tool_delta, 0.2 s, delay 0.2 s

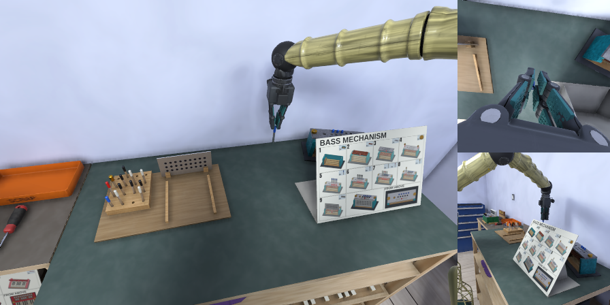R 173 444 688, 0 100 -2, 100 0 0, 9. Base. Head -5 41. Camera 693, 0 65 76, 100 0 0

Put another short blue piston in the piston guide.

R535593493499500504499 B500500500
